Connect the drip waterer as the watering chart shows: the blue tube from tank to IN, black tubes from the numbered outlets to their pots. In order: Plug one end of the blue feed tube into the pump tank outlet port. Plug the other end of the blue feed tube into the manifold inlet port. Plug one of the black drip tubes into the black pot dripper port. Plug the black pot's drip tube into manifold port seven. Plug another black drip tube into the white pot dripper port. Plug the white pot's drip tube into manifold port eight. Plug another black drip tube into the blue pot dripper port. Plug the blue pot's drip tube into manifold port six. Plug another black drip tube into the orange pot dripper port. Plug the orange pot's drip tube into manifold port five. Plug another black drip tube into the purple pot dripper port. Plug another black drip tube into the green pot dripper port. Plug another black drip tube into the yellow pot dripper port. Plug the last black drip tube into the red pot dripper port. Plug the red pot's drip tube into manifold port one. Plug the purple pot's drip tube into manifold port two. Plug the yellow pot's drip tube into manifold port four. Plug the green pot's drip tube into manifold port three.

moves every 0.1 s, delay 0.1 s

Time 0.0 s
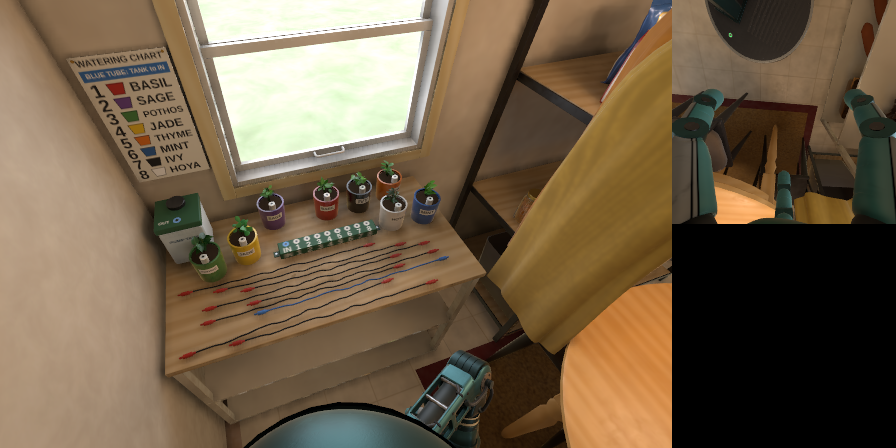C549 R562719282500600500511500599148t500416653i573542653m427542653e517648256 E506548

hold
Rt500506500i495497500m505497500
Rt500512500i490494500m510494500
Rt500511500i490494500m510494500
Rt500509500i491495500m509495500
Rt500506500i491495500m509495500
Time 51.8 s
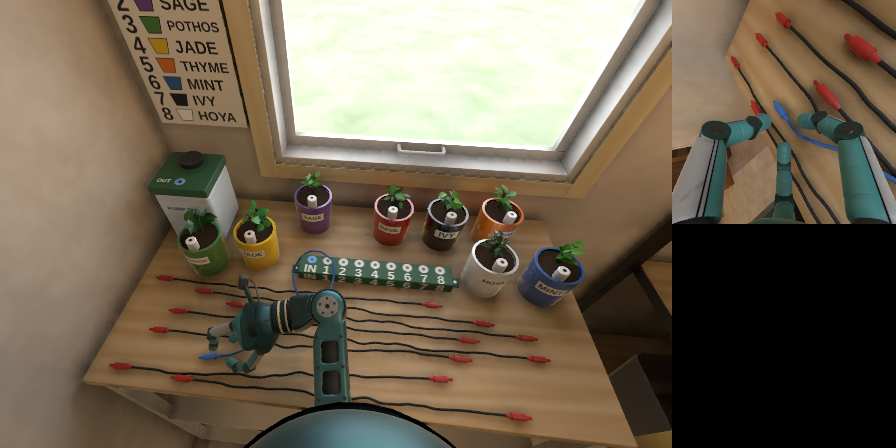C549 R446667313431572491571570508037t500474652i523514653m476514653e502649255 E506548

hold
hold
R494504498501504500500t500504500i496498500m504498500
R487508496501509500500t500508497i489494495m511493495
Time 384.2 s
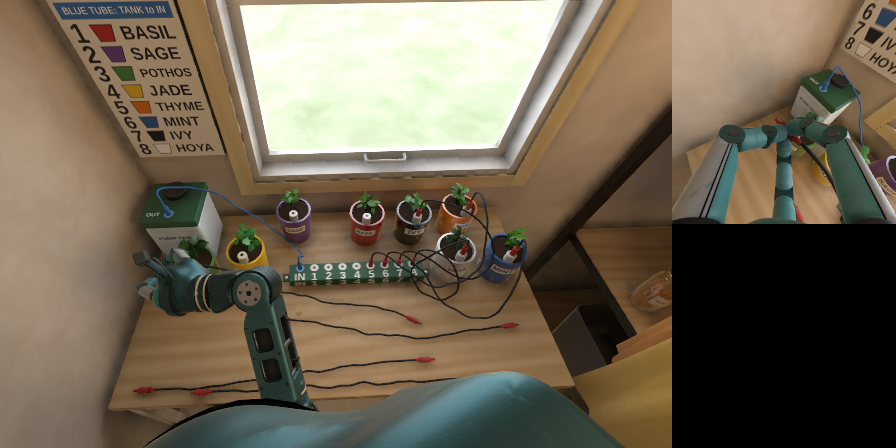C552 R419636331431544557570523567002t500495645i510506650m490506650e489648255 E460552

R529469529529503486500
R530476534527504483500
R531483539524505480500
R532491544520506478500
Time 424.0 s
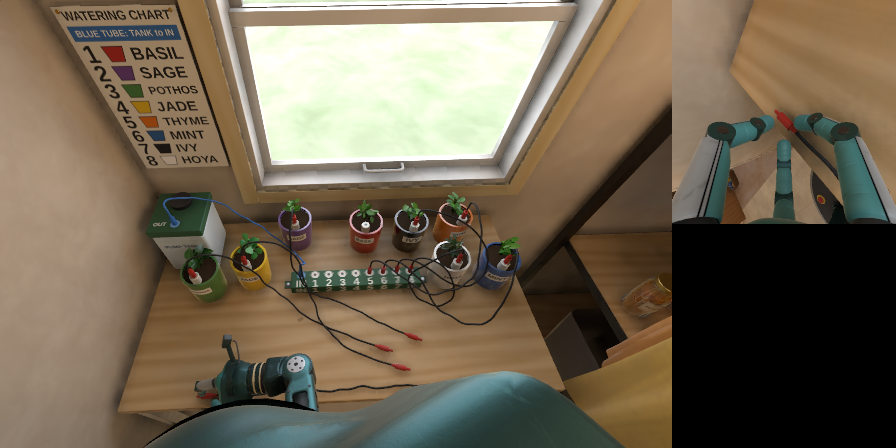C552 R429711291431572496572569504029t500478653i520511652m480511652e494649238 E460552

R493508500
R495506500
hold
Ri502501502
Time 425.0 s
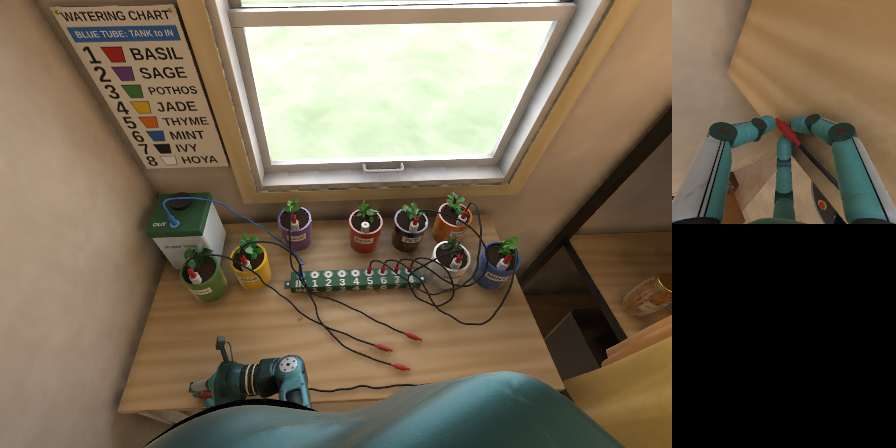C552 R425714291430572496572570504021t500480653i516509652m484509651e493649241 E460552

Rt500505500i497498501m502499501
Rt500505500i502501501m498501501
Rt500505500
Rt500507496i491495495m508495496
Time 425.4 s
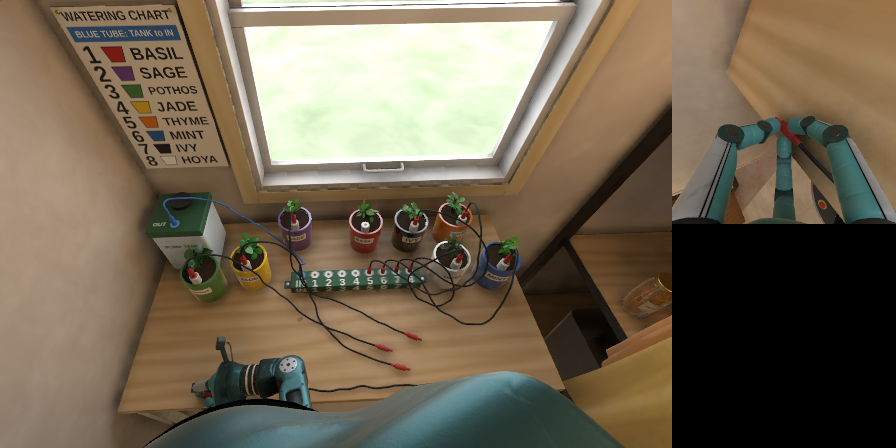C552 R425714291430572496572570504012t500487653i512507652m487508652e493649241 E460552

Rt500517489i477487485m522487486
Rt500525481i466480471m533481472
Rt500523482i464479466m536479467
Rt500519486
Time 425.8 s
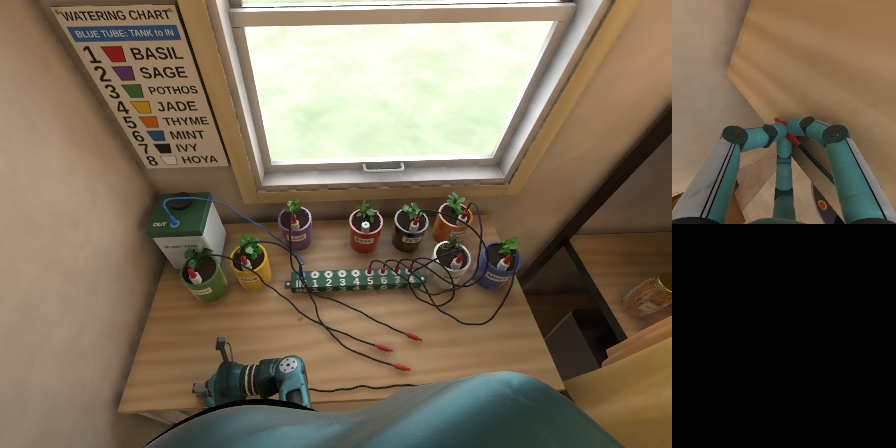C552 R425714291430572496572570504003t500496647i510506651m488507650e493649241 E460552

Rt500516489i464480466
Rt500513491
Rt500513492i464480465m535481467
Rt500498499
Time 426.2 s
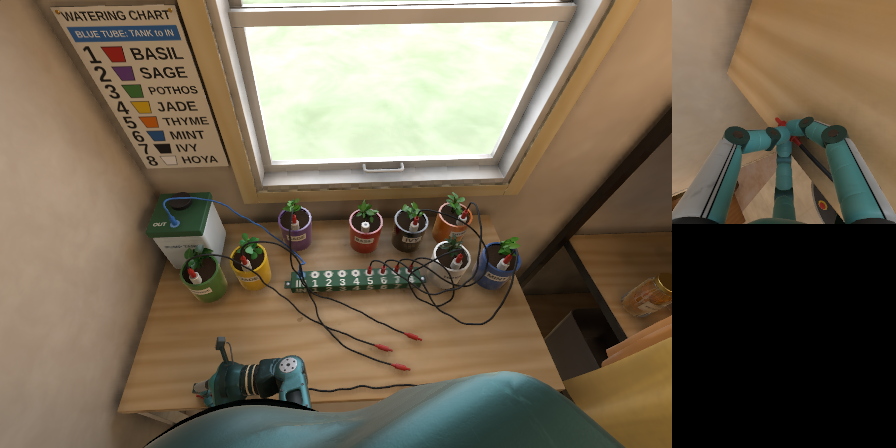C552 R425714291430571496571570504000t500499645i510506650m490506650e493649241 E460552

Rt500492500
Rt500489499
Rt500496500
Rt500502500
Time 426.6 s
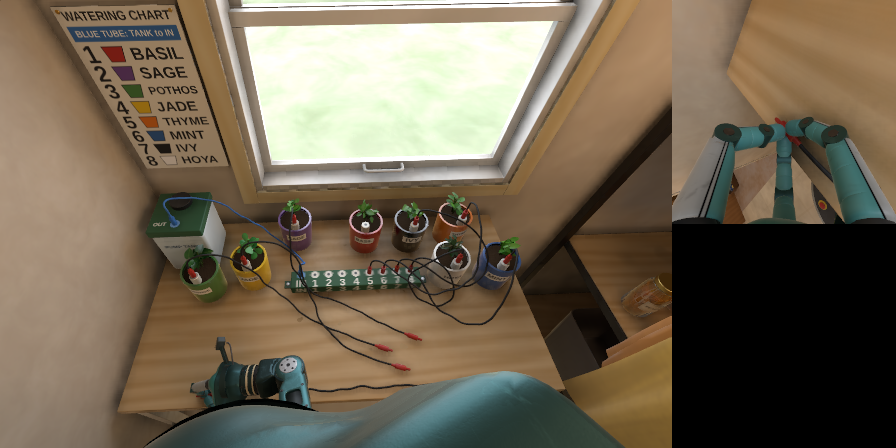C552 R425714291430572496572570504005t500491644i510506650m490506650e493649241 E460552

Rt500505501
hold
hold
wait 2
R500497500
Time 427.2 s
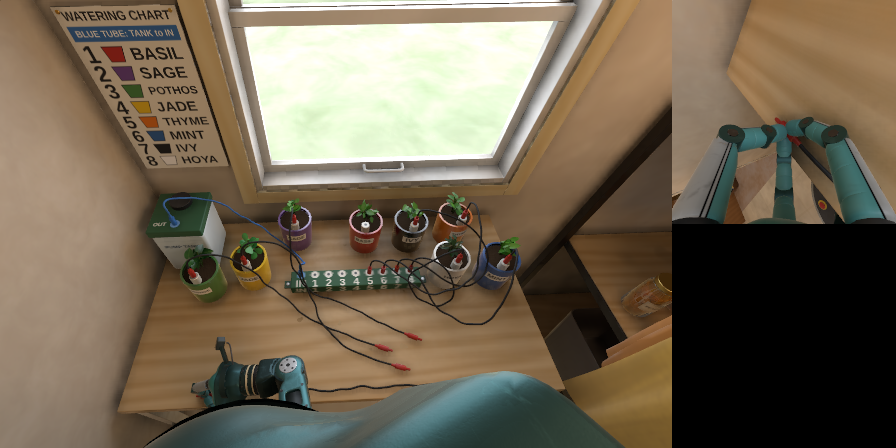C552 R425714291430572496572570504003t500495645i510506650m490506650e493649241 E460552

R501489500
R503476500
R507465501500501502500
R511453502501502506500
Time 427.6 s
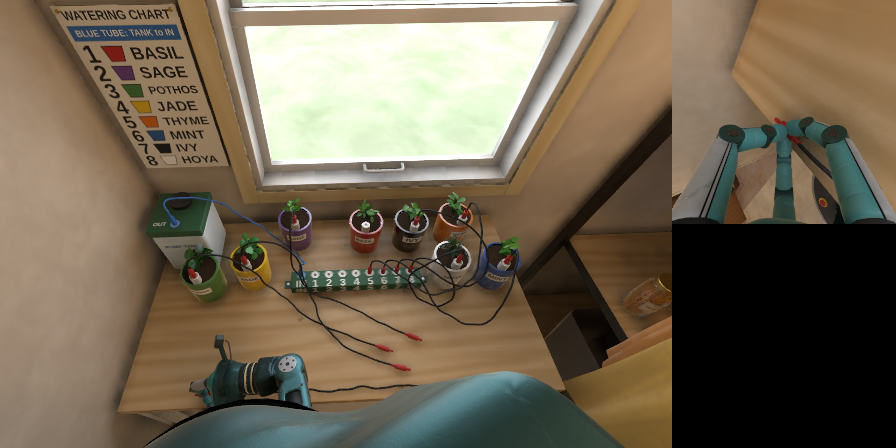C552 R426709291431572496572569504003t500495645i510506650m490506650e494649237 E460552

R515445503502502509500
R519440505505502511500
R521439506508503512500
R524440506511503512500
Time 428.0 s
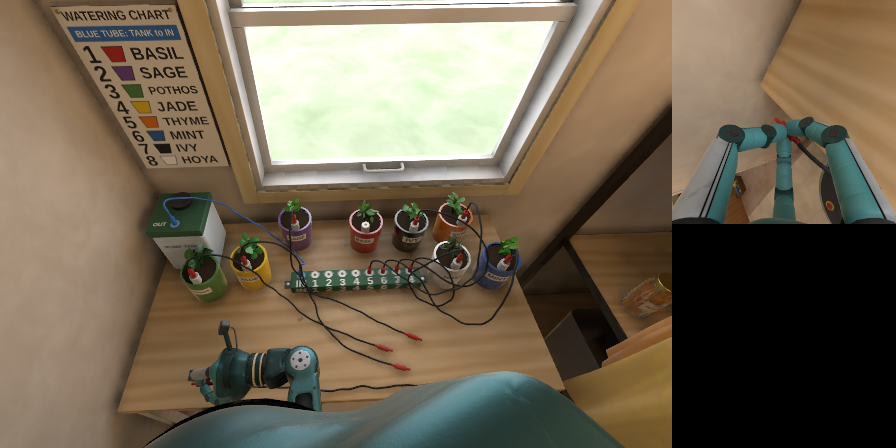C552 R431687293423564501564576505003t500495645i510506650m490506650e495648229 E460552

R527442507515503511500
R529444510519504510500
R531447511523505508500
R532451514526506505500
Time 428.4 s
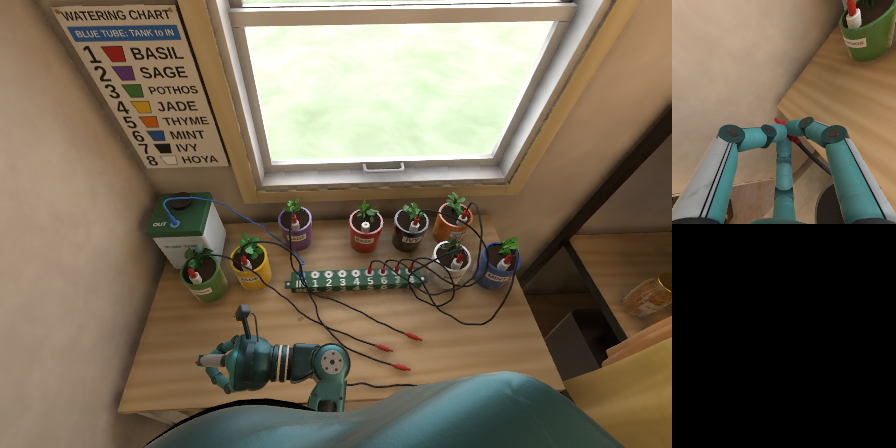C552 R442662296415550517552583518003t500495645i510506650m490506650e491647224 E460552

R532455516528507503500
R532459519530508500500
R532463521530509497500
R532466523530510495500
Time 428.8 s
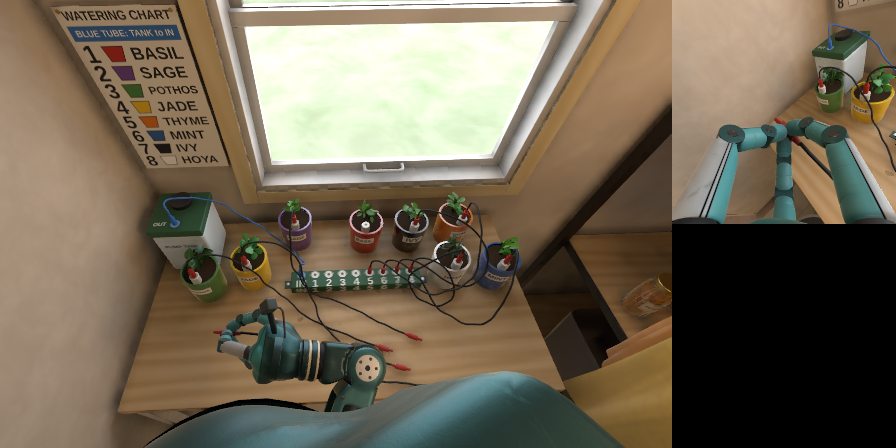C552 R456643303416535542552573544003t500495645i510506650m490506650e488648227 E460552

R532469525529511493500
R531472527528511491500
R531475528527511488500
R530477530526511486500
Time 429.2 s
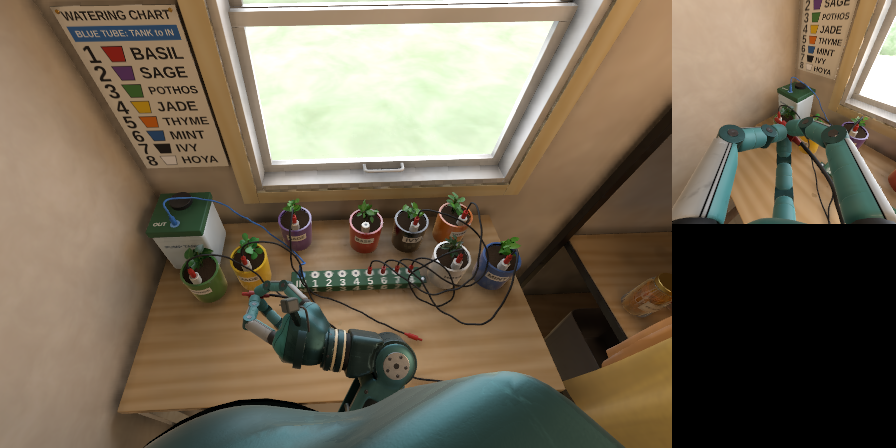C552 R469629314427520566566544561003t500495645i510506650m490506650e490649235 E460552

R530479531526511484500
R530481533524511482500
R530484535522511481500
R529486537521511479500
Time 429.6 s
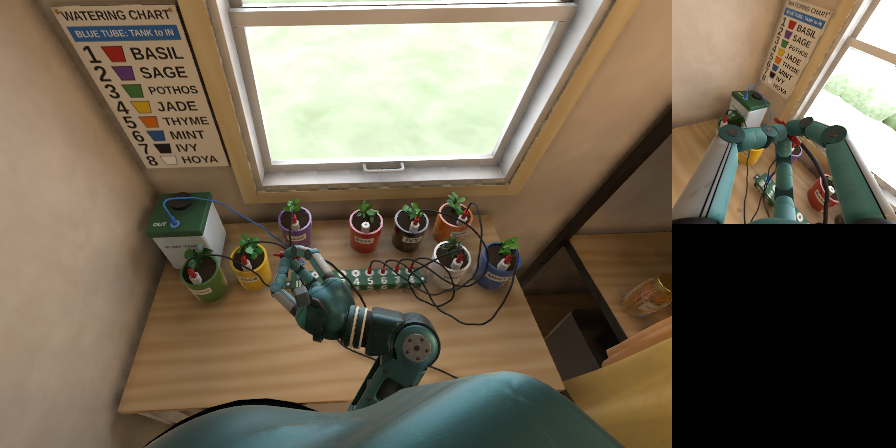C552 R482620327441507581581504558003t500495645i510506650m490506650e496649245 E460552

R529488538519511477500
R528491539517510475500
R527495540515509474500
R526499541512508473500
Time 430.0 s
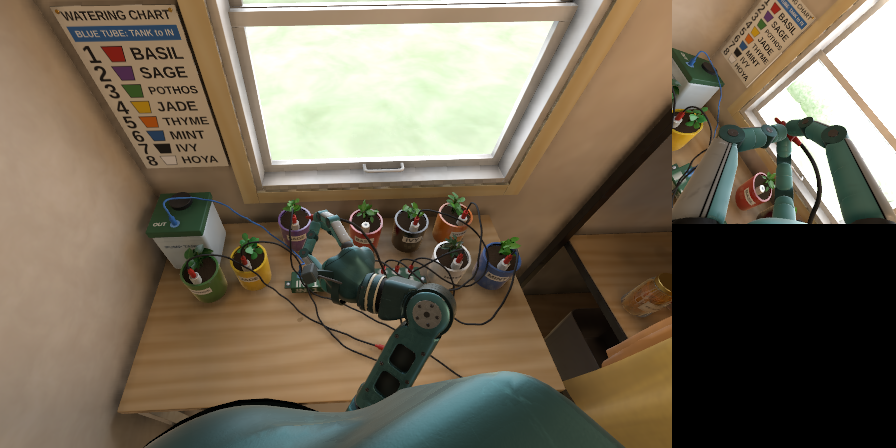C552 R495614344455499589583462541003t500495645i510506650m490506650e504647256 E460552

R525502542509507472500
R524507542506506471500
R523513542502505470500
R521519541498504471500
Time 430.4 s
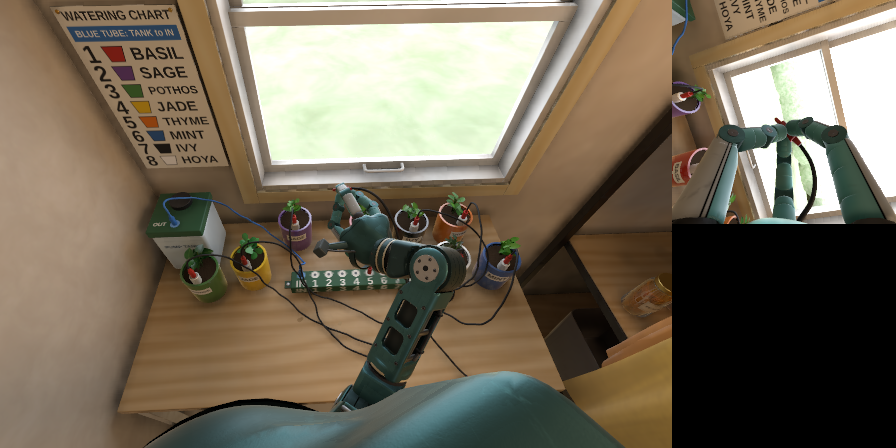C552 R506615361464502593563427526003t500495645i510506650m490506650e511643268 E460552

R520525540494503472500
R517532537489502474500
R515538535486502476500
R513543532482502478500
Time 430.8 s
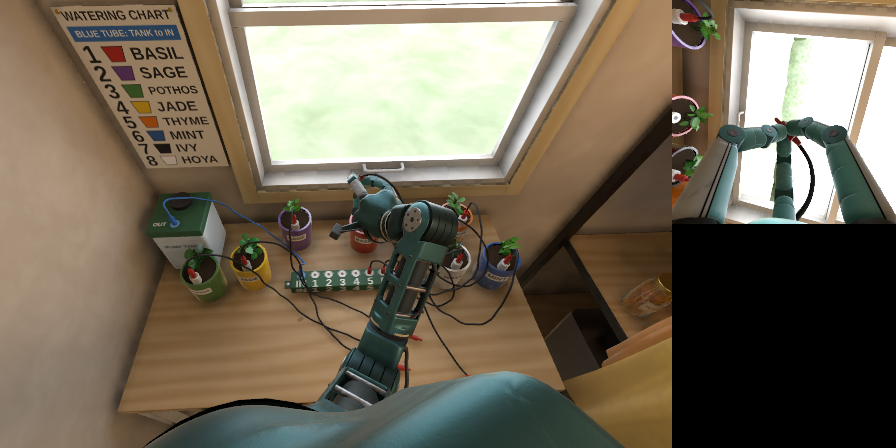C552 R515625378471521593531410530003t500495645i510506650m490506650e513636281 E460552

R512546528480503480500
R509549523479504482500
R507553519479505484500
R505553513483504487500
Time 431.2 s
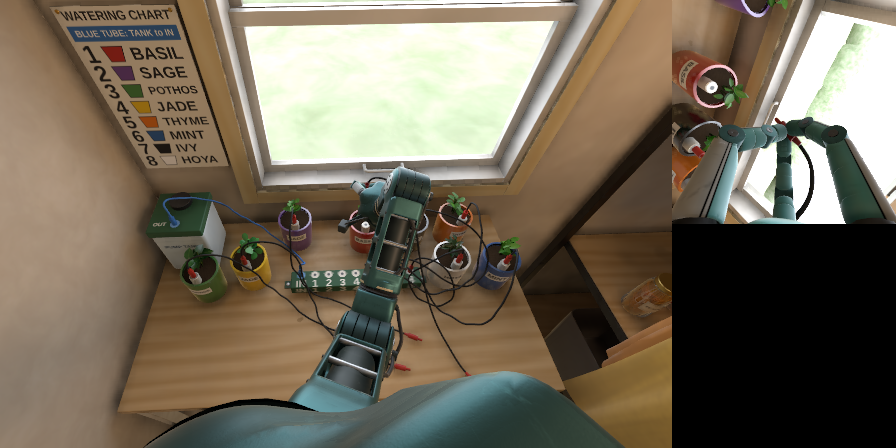C552 R521645390484551585506415552003t500495645i510506650m490506650e511628294 E460552

R504550509487503491500
R502545504492502495500
R501538501
R500529498
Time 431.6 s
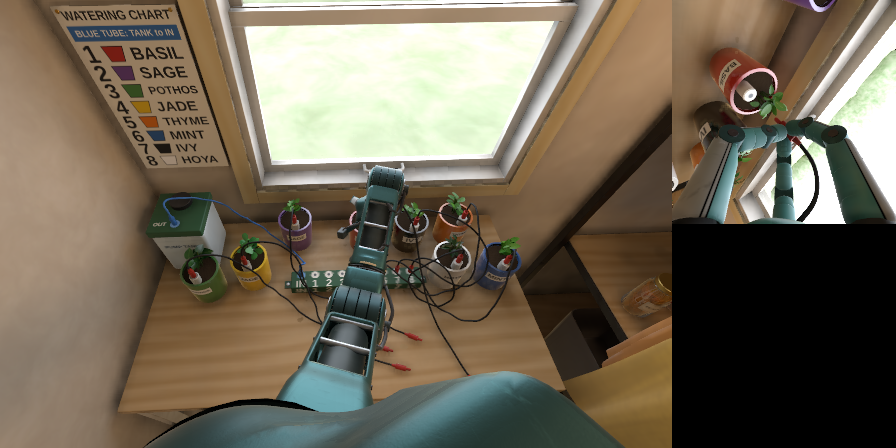C552 R523666394495567574497426567003t500495645i510506650m490506650e509623300 E460552

R499519498
R499510499
hold
hold
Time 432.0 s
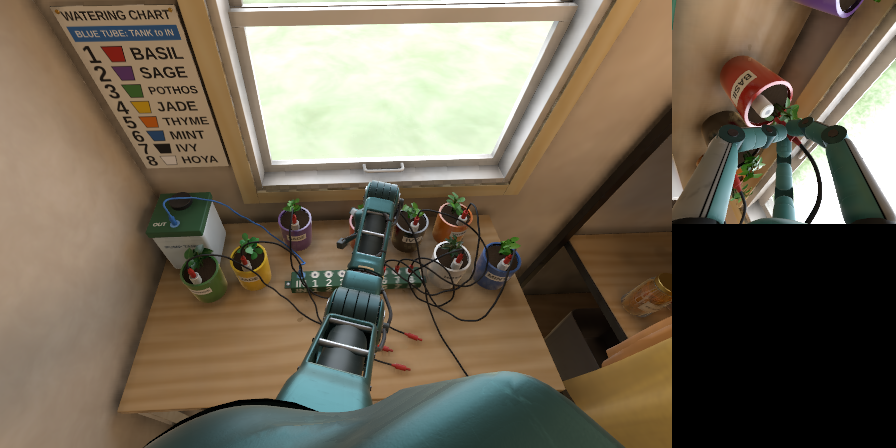C552 R523675394496568573497427568003t500495645i510506650m490506650e508624300 E460552

hold
hold
hold
hold
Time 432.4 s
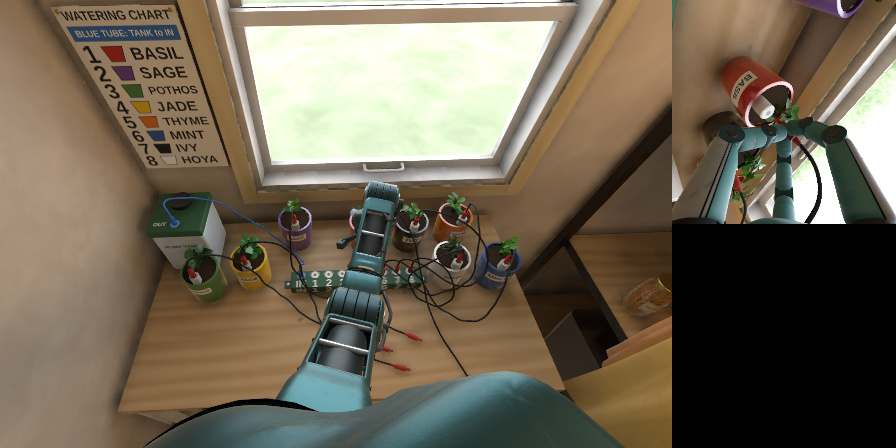C552 R523675394496568573497427568003t500495645i510506650m490506650e508624300 E460552

hold
hold
hold
R500501499501501500500
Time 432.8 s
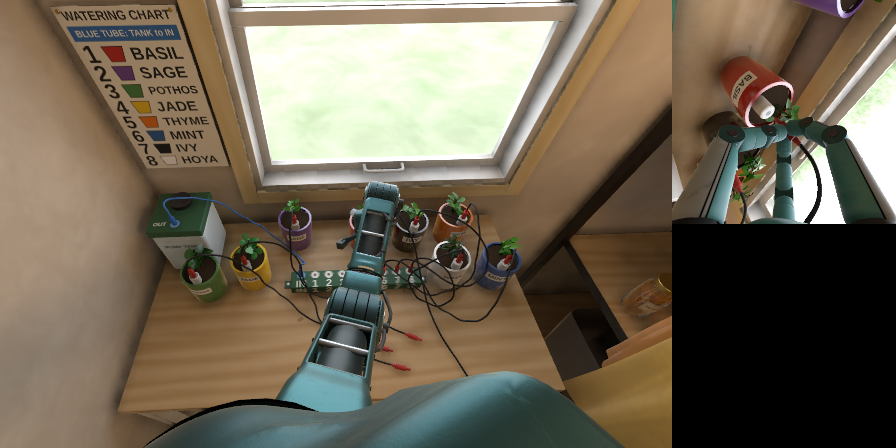C552 R523675394496568573497427568003t500495645i510506650m490506650e508624300 E460552

R501503498502501501500
R501504498502501501500
R502504499502501501500
R501506499
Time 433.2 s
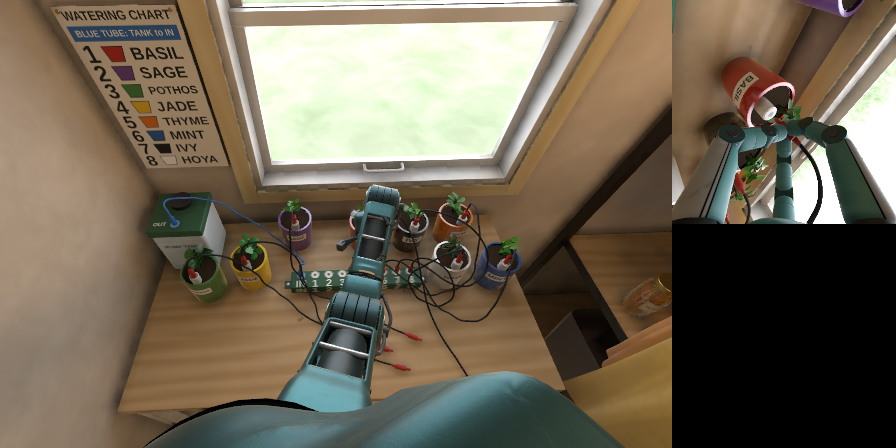C552 R523676394496567575498425567003t500495645i510506650m490506650e508625298 E460552

R500509499
R500509500
R500508500
R500506499
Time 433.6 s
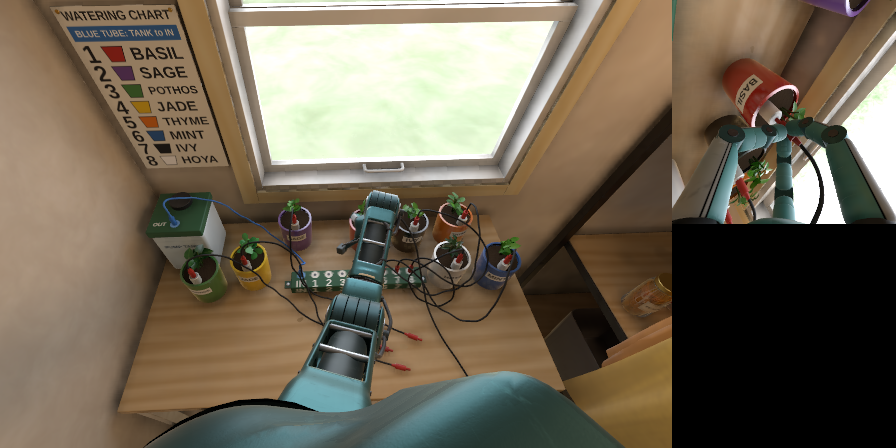C552 R523679394496566575499425566003t500495645i510506650m490506650e508625298 E460552

hold
R500504500
hold
R500504500
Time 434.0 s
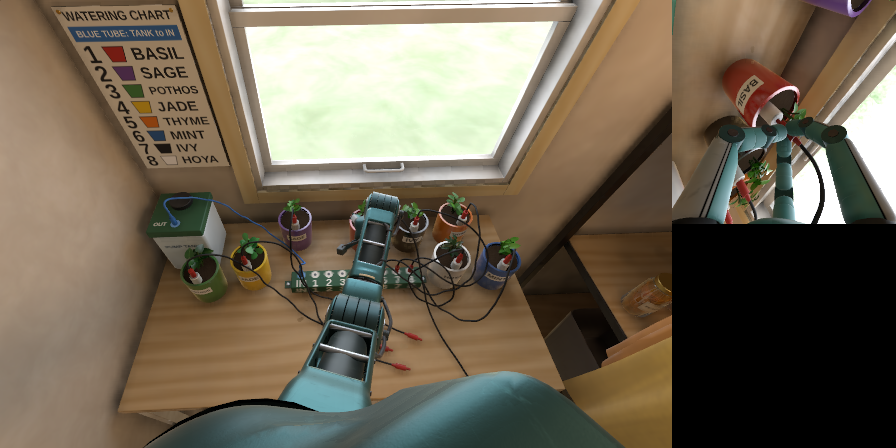C552 R523679394496565576499424565003t500495645i510506650m490506650e509625298 E460552

R500507500
R500510499
R500512499
R500514499
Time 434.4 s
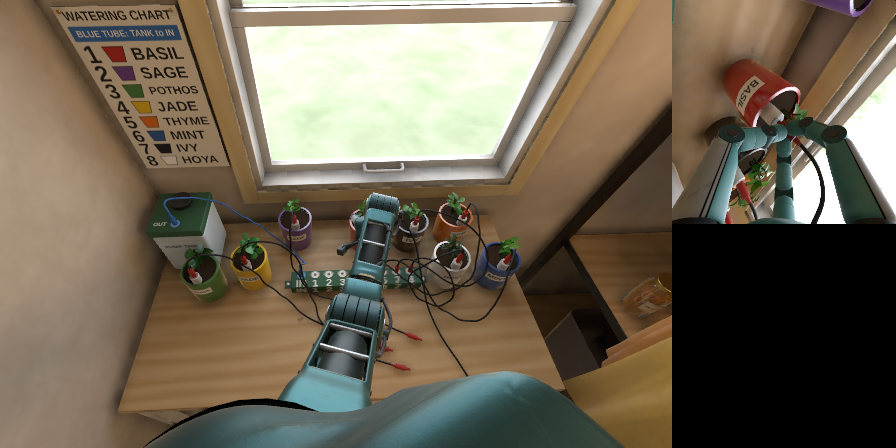C552 R523680394496565576499424565003t500495645i510506650m490506650e509625299 E460552

hold
hold
hold
hold
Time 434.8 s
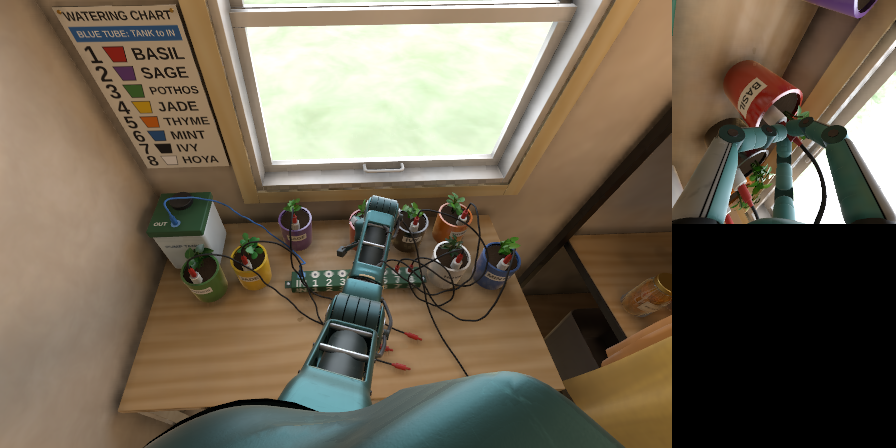C552 R524682394496564576499424564003t500495645i510506650m490506650e509625299 E460552

hold
hold
hold
hold
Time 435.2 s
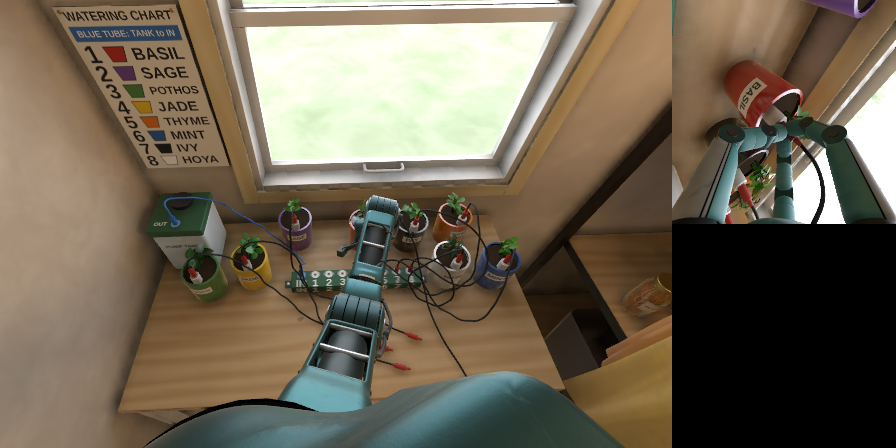C552 R524682395496564576499424564003t500495645i510506650m490506650e509625299 E460552

hold
hold
hold
hold
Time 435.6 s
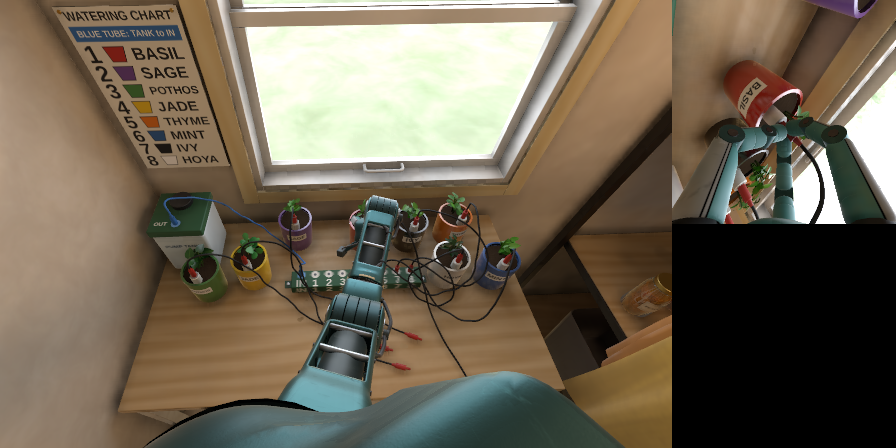C552 R524682395496564576499424564003t500495645i510506650m490506650e509625299 E460552

hold
hold
Ri466480467m533481469
Ri481489487m518490488
R500507500i499500500m501500500
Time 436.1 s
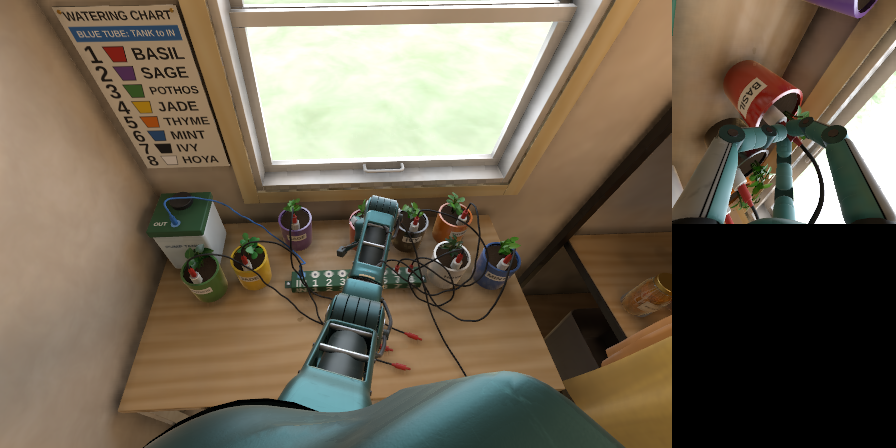C552 R524682395496564576499424564003t500495645i510506650m490506650e509625299 E460552

R500505500t500499500i501500500m499500500
R500504500t500498500i501500500m499501500
R500502501t500497501i501500500m499501500
R500500500t500496501i502501500m498501500
